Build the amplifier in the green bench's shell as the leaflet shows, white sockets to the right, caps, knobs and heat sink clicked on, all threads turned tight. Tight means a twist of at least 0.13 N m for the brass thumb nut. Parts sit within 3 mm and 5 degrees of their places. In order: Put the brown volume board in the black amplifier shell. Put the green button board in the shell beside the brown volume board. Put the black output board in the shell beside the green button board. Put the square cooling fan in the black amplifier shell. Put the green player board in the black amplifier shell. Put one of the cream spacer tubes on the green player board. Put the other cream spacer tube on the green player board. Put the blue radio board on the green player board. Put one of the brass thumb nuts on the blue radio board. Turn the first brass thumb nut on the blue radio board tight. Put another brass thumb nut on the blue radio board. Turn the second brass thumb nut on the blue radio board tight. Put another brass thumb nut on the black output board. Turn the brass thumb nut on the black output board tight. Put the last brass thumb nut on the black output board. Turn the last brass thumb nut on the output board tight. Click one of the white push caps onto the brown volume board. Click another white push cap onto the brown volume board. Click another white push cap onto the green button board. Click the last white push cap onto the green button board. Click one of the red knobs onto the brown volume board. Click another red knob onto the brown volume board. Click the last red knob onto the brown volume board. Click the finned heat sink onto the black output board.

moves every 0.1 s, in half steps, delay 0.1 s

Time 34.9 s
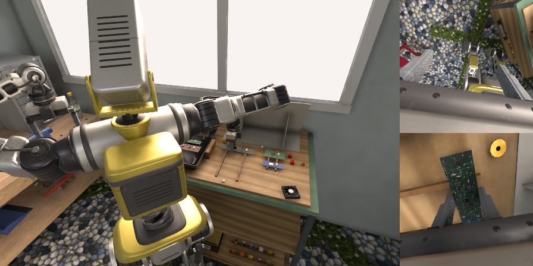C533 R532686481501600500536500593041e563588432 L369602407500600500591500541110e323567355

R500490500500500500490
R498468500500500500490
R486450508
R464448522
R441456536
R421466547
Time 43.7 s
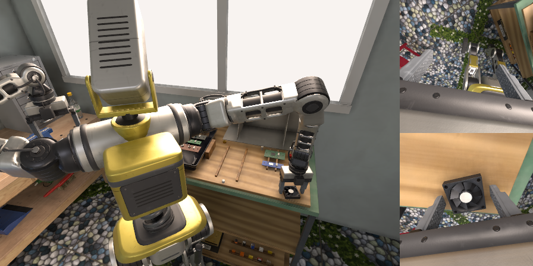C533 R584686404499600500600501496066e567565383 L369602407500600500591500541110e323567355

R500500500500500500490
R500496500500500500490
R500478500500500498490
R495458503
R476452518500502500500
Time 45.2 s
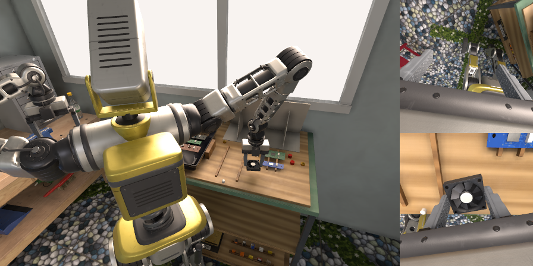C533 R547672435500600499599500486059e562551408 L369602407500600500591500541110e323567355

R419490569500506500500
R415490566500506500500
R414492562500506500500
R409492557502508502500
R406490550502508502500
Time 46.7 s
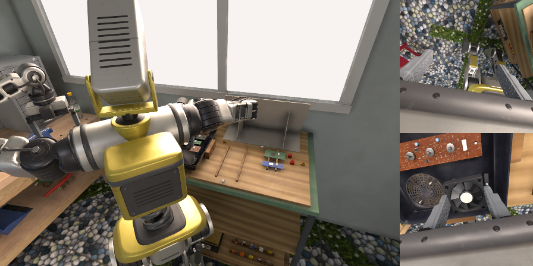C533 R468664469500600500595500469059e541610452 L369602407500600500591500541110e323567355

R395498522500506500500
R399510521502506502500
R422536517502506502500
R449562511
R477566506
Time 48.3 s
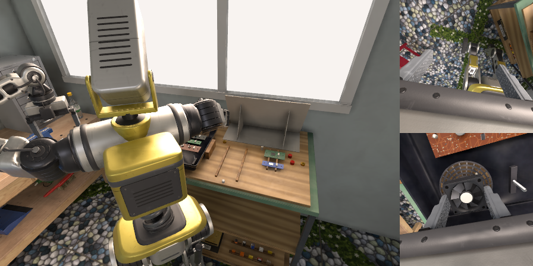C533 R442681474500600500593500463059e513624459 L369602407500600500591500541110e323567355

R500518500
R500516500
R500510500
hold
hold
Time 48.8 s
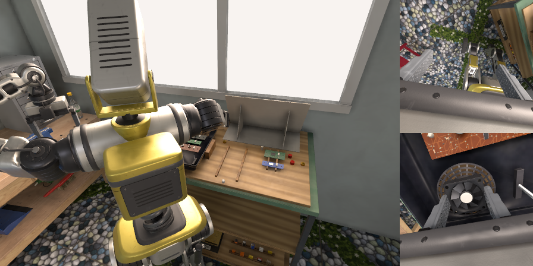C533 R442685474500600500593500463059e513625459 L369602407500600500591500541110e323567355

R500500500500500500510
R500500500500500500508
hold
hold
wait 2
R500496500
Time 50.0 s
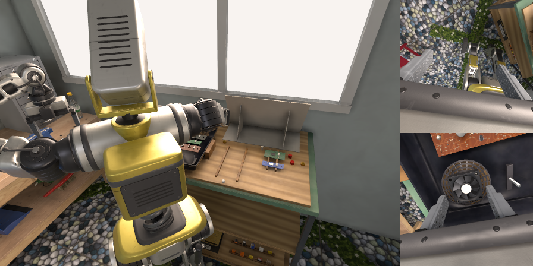C533 R443674474500600500593500464067e513622460 L369602407500600500591500541110e323567355

R554442495500484498500
R578464496502476498500
R597486493502468498500
R607502493502466498500
R609508493504466501500
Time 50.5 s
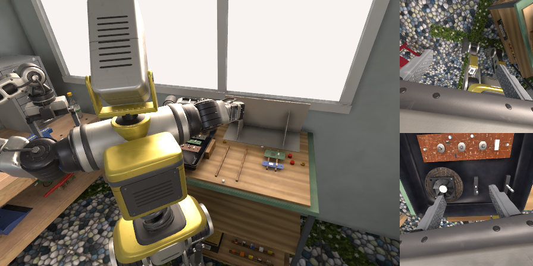C533 R461663473500600502599500484076e529614459 L369602407500600500591500541110e323567355

R609512491504464501500
R611512491504464499500
R611510493504466499500
R609510493502466500500
R609510491502464500500
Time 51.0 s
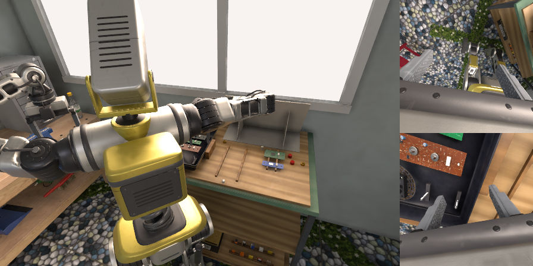C533 R491666471499600506599500516076e555599442 L369602407500600500591500541110e323567355

R611512493504464501500
R611510493504466501500
R609510493504466501500
R609510493504464503500e512434445
R611510493504464503500e506446452
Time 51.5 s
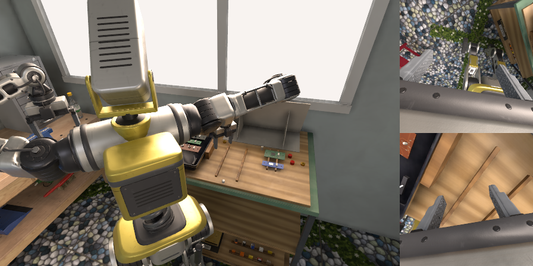C533 R521669469496600508588500547076e566576424 L369602407500600500591500541110e323567355

R609510493504464503500e503458460
R609512493504464501500
R609510493504464501500
R611510493502464502500
R609510493502464502500
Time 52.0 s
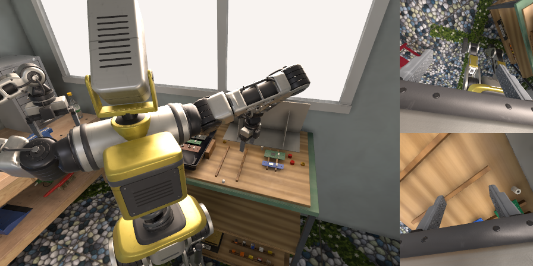C533 R551672466490599509568500573076e567565414 L369602407500600500591500541110e323567355

R607510493502464502500
R605510492502464502500
R599510493504466503500
R578508494502472502500
R556506496500480502500
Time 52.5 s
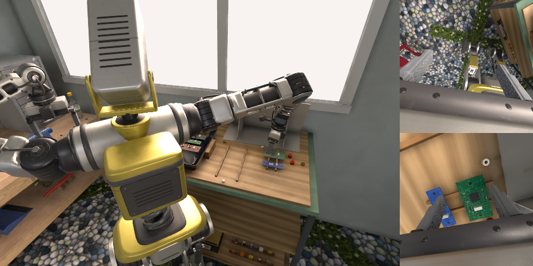C533 R579675465485599507543500590076e569571411 L369602407500600500591500541110e323567355

R529502499500490500500
hold
R500500500
hold
R500502500
R500514502
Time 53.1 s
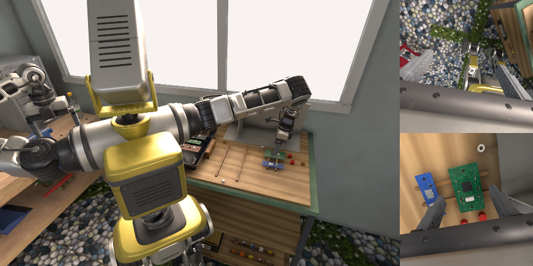C533 R584675464484599506537500593076e569574412 L369602407500600500591500541110e323567355

R500530502
R499536504
R497536504
R498534502
R498528500
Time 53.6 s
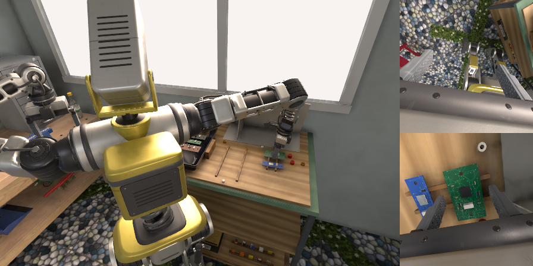C533 R584683465484599506537500593076e569577416 L369602407500600500591500541110e323567355

R500516500
R500504500
hold
hold
R500500500500498500460
R500500500500498500460
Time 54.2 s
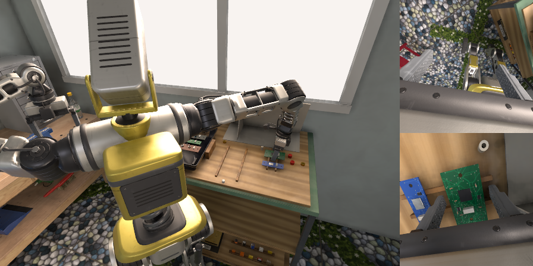C533 R583686465484599506537500593076e568579418 L369602407500600500591500541110e323567355

R500500500500500500460
R500500500500500500490
R498496500500500500490
R498476500500500500490e504488478
R492456499e506478465
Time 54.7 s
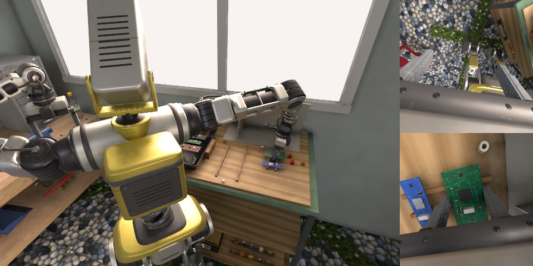C533 R583685465484599506536500593057e568579418 L369602407500600500591500541110e323567355

R467450500
R435456499
R413468499
R399478496
R393484497
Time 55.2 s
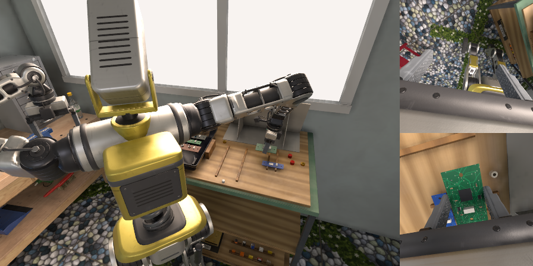C533 R568674465485599506536500593057e569571410 L369602407500600500591500541110e323567355

R391486499
R391486499
R389486496e498498510
R389488496
R391486499
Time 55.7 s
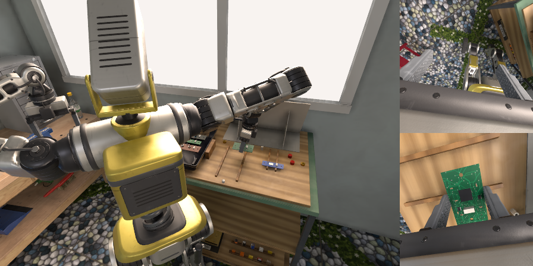C533 R539670464484599506536500593057e568566412 L369602407500600500591500541110e323567355

R391486497
R391486497
R391488497500502502500
R391488499
R389486498
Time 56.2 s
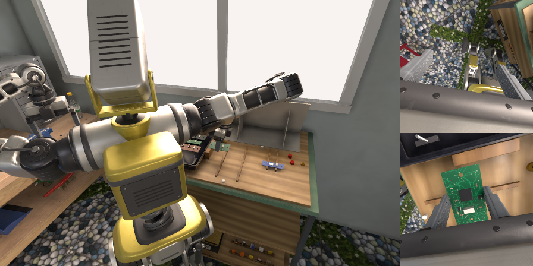C533 R509667463484599506536500593057e567574421 L369602407500600500591500541110e323567355

R389486498
R391488497
R393492497
R399508498
R415526499
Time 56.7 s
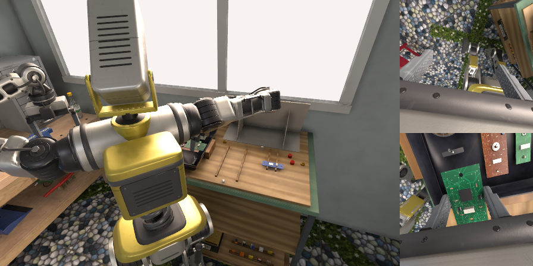C533 R480664463484599506536500593057e558594439 L369602407500600500591500541110e323567355

R449538499
R484542497
R500528498
R502510498
hold
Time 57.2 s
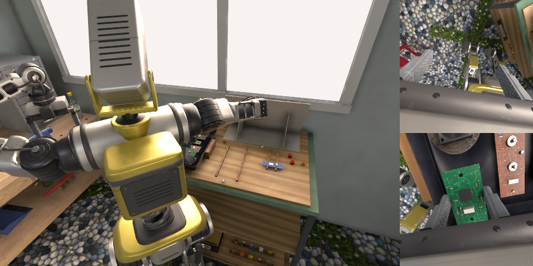C533 R471672463484598506537500593057e549606446 L369602407500600500591500541110e323567355

R500500500
hold
R500504502
R499508504e495498505
R499512504
R500514502502500500500
R500516498
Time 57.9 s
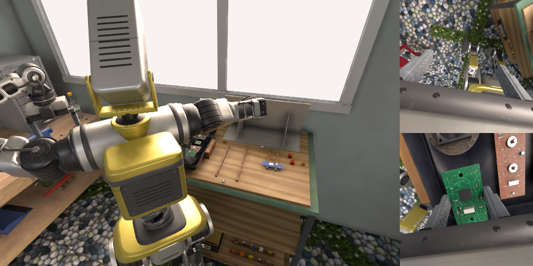C533 R470674463484598506537500593057e549606446 L369602407500600500591500541110e323567355

R500516498
R500510500
hold
hold
R500510500
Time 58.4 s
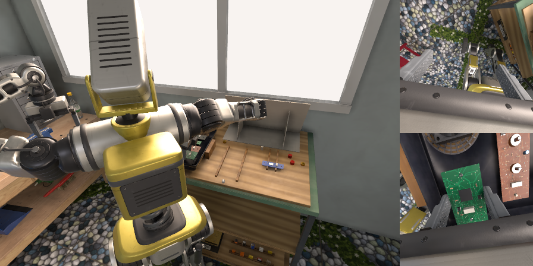C533 R470677463484598507537500593057e549608446 L369602407500600500591500541110e323567355

R500520500
R500526500
R500526500
R500524500
R500522500
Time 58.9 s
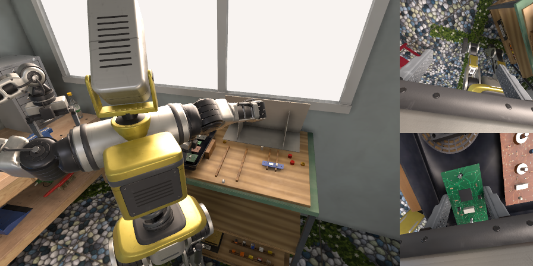C533 R470682463484598507537500593057e548610446 L369602407500600500591500541110e323567355

R500514500
hold
hold
R500500500500500500510
R500500500500500500508
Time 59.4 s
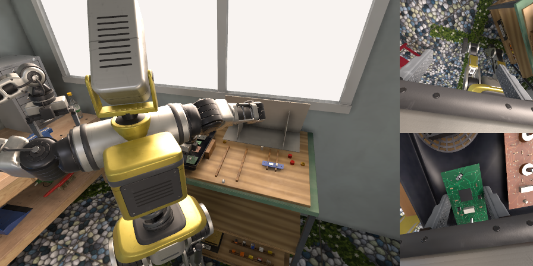C533 R470685463484598507536500593057e547611446 L369602407500600500591500541110e323567355

hold
hold
R502488498
R507468497
R509448497
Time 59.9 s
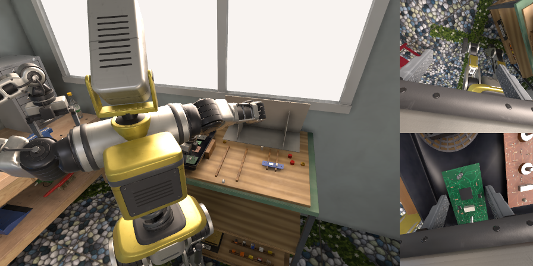C533 R471683463484598507536500593065e548610446 L369602407500600500591500541110e323567355

R511434496
R521432498500496498465
R536436500499492496500
R556450506497486495500
R577470510497478493500
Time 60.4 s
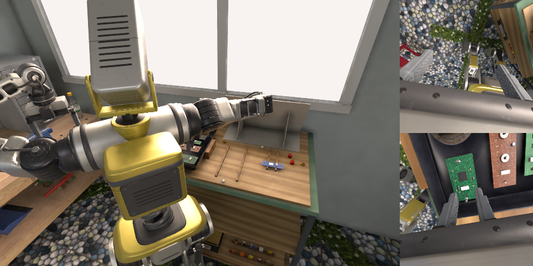C533 R477666463485599506533499595030e553601443 L369602407500600500591500541110e323567355

R593490515497472491500
R600504518498468489500
R602512518498468489500
R602516518500468490500
R602516518500468490500
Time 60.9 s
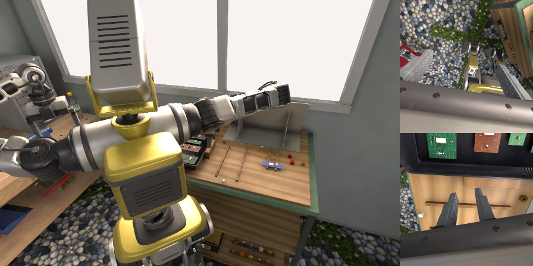C533 R503665467493600501506500600030e563586431 L369602407500600500591500541110e323567355

R604514519500466490500
R604514519502466490500
R602514518502468488500
R602514520502468488500e505484481
R602514520504468491500e506488479
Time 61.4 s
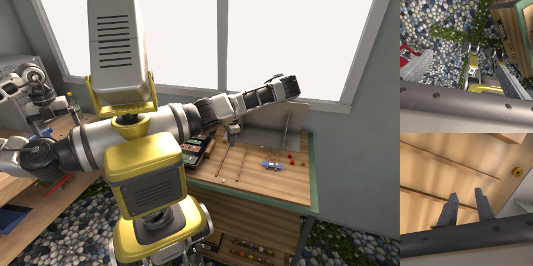C533 R531669472502600501476500597030e566576423 L369602407500600500591500541110e323567355

R604514519504466491500
R604514519504466489500
R600514518506468489500
R596514517506470491500
R585510515505474493500
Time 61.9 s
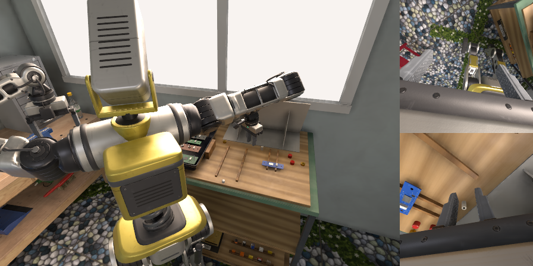C533 R559673477510599506448500585030e567573420 L369602407500600500591500541110e323567355

R563508511503480494500
R537504507503486496500
R516502503
hold
hold
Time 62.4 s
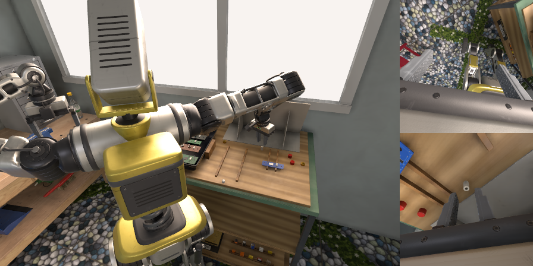C533 R571675479512599510437499578030e567572419 L369602407500600500591500541110e323567355

hold
hold
R500516502
R503530505498500498500
R505538505
R505536505
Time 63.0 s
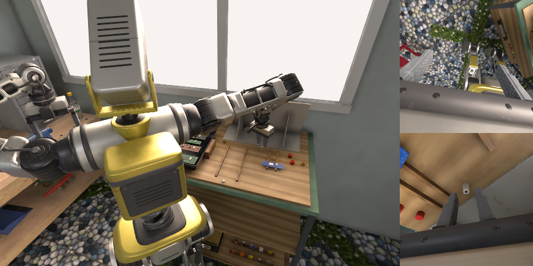C533 R571679479513599510437501578030e567574421 L369602407500600500591500541110e323567355

R504532503
R504526503
R502516500
hold
hold
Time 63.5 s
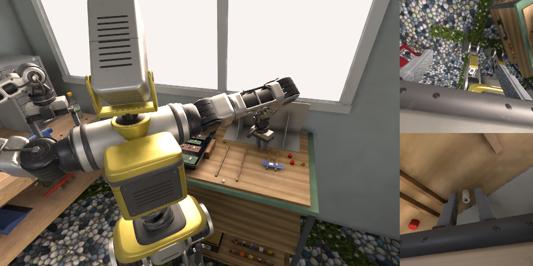C533 R572686480513599510437501578030e566579425 L369602407500600500591500541110e323567355

hold
R500500500500500500470
hold
hold
hold
R500496500
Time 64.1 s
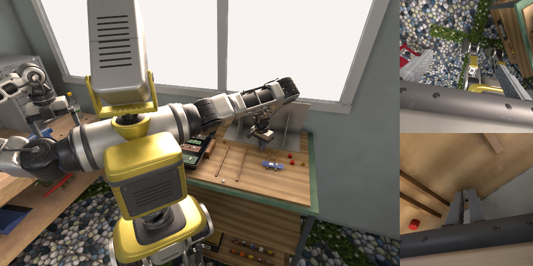C533 R572686480513599510437501578011e566579425 L369602407500600500591500541110e323567355

R496476499500502502500
R489456496502504502500
R463450489502514500500
R434456482500524500500
R412466478498534500500
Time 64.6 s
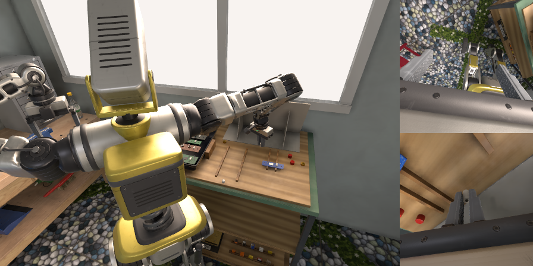C533 R568678479513599510441499581011e567574421 L369602407500600500591500541110e323567355

R402476479498540502500e503506496
R396482477500544502500
R394484477500546500500
R392484477500546500500
R390482478500546500500
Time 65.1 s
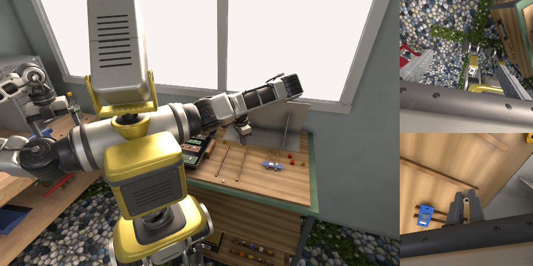C533 R542671473515599504474500597011e567575422 L369602407500600500591500541110e323567355

R392482477500546502500
R392484477500546502500
R392484477500548502500
R392484477498548500500
R392484477498546500500
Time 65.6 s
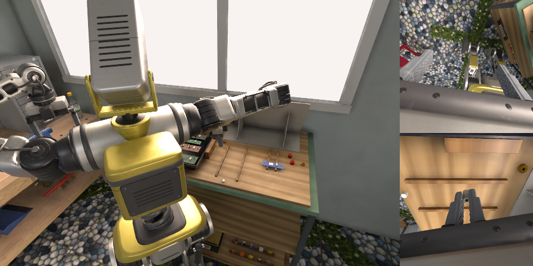C533 R513666467515599498517500599011e563587433 L369602407500600500591500541110e323567355

R392484477500544500500
R394490477500544500500
R402500479500542500500
R437520487500528500500
R472534495500514502500
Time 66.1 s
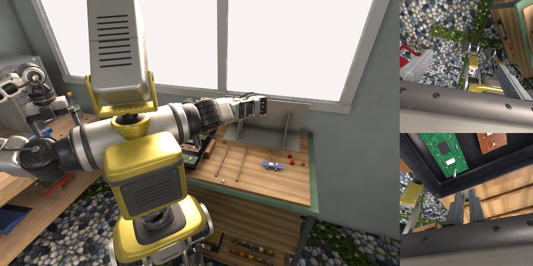C533 R485663460513599491555500584011e547605449 L369602407500600500591500541110e323567355

R492526497500504502500
hold
hold
R502500500
hold
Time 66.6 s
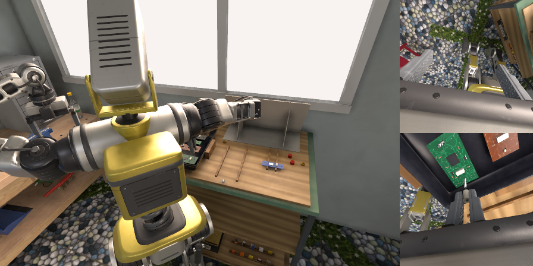C533 R481668460512599491559500581011e544609450 L369602407500600500591500541110e323567355

hold
R500504498
R501508496
R501514496
R500520498e500500502
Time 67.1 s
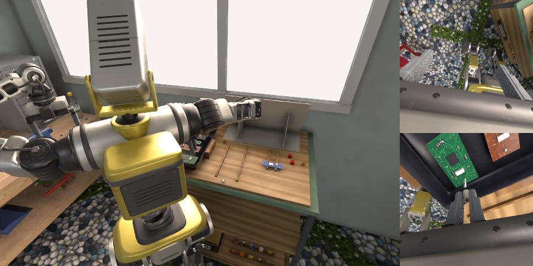C533 R481669459512599491559500581011e545609450 L369602407500600500591500541110e323567355

R500522500
R500518500
R500512500
hold
hold
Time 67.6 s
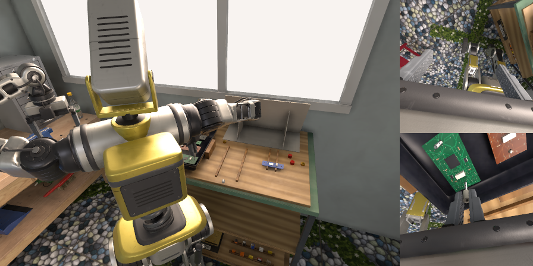C533 R481674459512599490559500581011e544609450 L369602407500600500591500541110e323567355

hold
R500510500
R500520500
R500524500
R500522500
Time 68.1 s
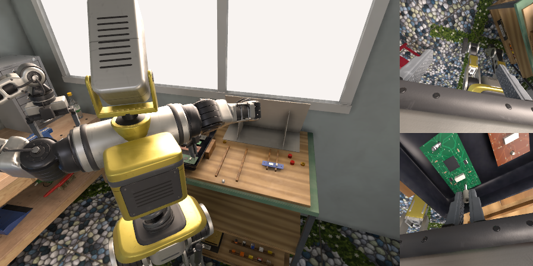C533 R481676459512599490559500580011e544610450 L369602407500600500591500541110e323567355

R500522500
R500520500
R502512500
hold
hold
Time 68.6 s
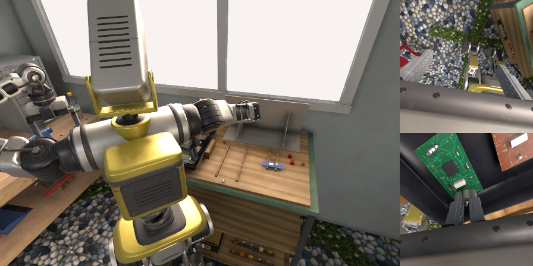C533 R481681459512599490559501581011e543612449 L369602407500600500591500541110e323567355

R500500500500500498510
R500500500500500498508
R500500500
hold
R500496500
R500478500
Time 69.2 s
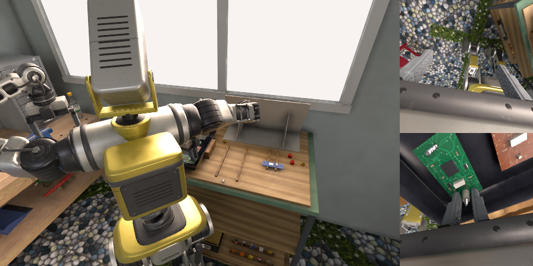C533 R481681459513599491559500581019e543612449 L369602407500600500591500541110e323567355

R502458500502502502508
R516446503503512505500
R533444508505524507500
R554456516508538510500
R572472519514552513500
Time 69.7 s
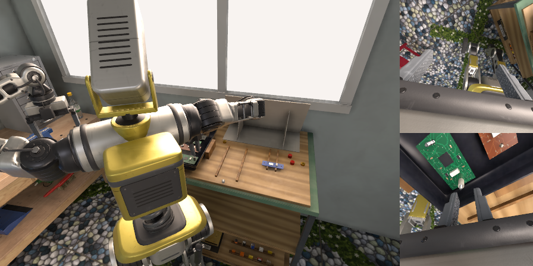C533 R485670460509599492566500575027e549605447 L369602407500600500591500541110e323567355

R584482521518560513500
R589486524518562511500
R589490524521562510500
R589492524523562506500
R587490524522560504500
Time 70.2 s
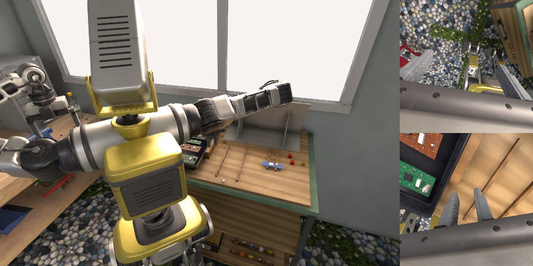C533 R507665466498600507595500530027e565581428 L369602407500600500591500541110e323567355

R580490520520556502500
R564492517516546499500
R545496512513532498500
R523498506506516499500
hold
